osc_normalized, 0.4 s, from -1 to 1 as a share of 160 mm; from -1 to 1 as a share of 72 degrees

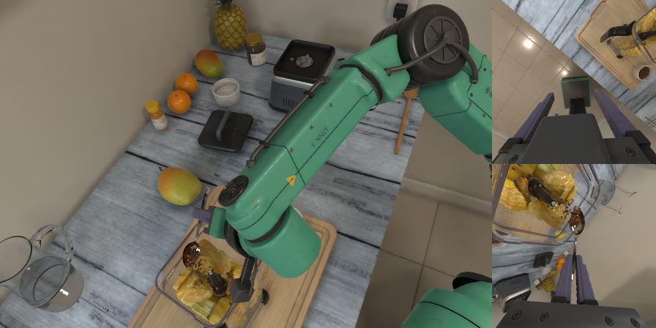R 542 -350 324, 41 -68 -61, 75 -14 65, 6. L 445 -9 387, 0 0 -100, 0 -100 0, 80. Camera 491 -21 859, -7 -60 -80, -94 31 -15

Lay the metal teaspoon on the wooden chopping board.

[0.029, 0.036, 0.028, -0.191, -0.002, 0.110, 1.00, 0.000, 0.000, 0.000, 0.000, 0.000, 0.000, -1.00]
